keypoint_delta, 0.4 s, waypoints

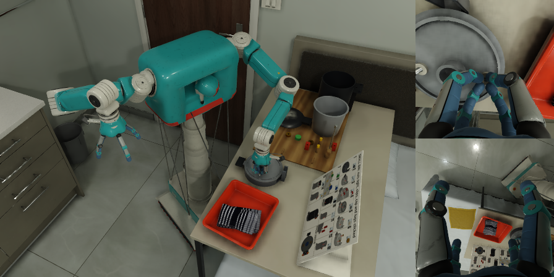R -326 789 788, 0 100 0, 81 0 59, 126, tips 0 -73 123, 72 0 123, 0 72 123, -72 0 123. L 199 1171 988, 1 100 -1, 44 -1 -90, 8, tips 0 11 123, 12 0 120, 0 -10 122, -11 0 120. Base. Camera 1239, -2 70 72, 100 3 0

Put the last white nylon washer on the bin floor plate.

R500500500i500500500r500500500 L501513500496500508503500494t500498499i500500500m500504498r500500500 B500500500
